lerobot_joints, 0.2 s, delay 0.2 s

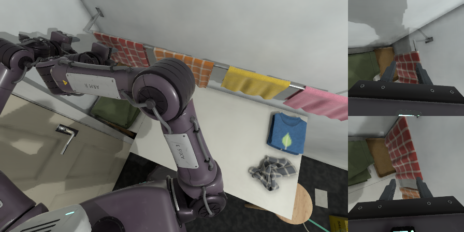R joints 139 0 -123 82 -73 7 121, 629 -43 494, 67 -26 -70, 45 -61 65, 50. L joints 113 27 -98 70 -58 -6 -4, 750 109 491, 73 -18 -66, 38 -69 61, 48. Torso joints 821. Base. Camera 141 -205 988, 33 -1 -94, -28 -96 -9
{"right_j1.pos": 139.2, "right_j2.pos": -0.4, "right_j3.pos": -122.7, "right_j4.pos": 82.2, "right_j5.pos": -72.9, "right_j6.pos": 7.3, "right_j7.pos": 120.9, "right_grip.pos": 45, "left_j1.pos": 113.4, "left_j2.pos": 27.0, "left_j3.pos": -97.8, "left_j4.pos": 70.1, "left_j5.pos": -57.5, "left_j6.pos": -6.2, "left_j7.pos": -4.4, "left_grip.pos": 44, "t1.pos": 821.5, "forward.pos": 0.0, "left.pos": 0.0, "turn_left.pos": 0.0}

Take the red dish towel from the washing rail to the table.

{"right_j1.pos": 137.8, "right_j2.pos": 0.2, "right_j3.pos": -124.8, "right_j4.pos": 80.7, "right_j5.pos": -71.7, "right_j6.pos": 6.6, "right_j7.pos": 117.3, "right_grip.pos": 41, "left_j1.pos": 111.5, "left_j2.pos": 23.1, "left_j3.pos": -97.6, "left_j4.pos": 64.3, "left_j5.pos": -56.3, "left_j6.pos": -6.1, "left_j7.pos": -3.1, "left_grip.pos": 40, "t1.pos": 821.4, "forward.pos": 0.0, "left.pos": 0.0, "turn_left.pos": 0.0}
